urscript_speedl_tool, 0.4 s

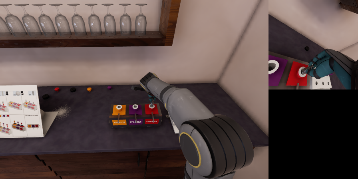R 100 476 502, 0 100 -1, 47 1 88, 10, tips 13 26 104, 18 48 105, 3 50 106. Base. Camera 662, 0 63 78, 100 0 0

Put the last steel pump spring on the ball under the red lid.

speedl(in_tool([0.000, 0.002, 0.011, 0.00, 0.00, 0.00]), a=5)
rq_move(255)
set_thumb([0.000, 0.000, 0.000])
set_index([0.000, 0.000, 0.000])
set_middle([-0.001, -0.001, -0.004])
set_base([0.000, 0.000, 0.000])
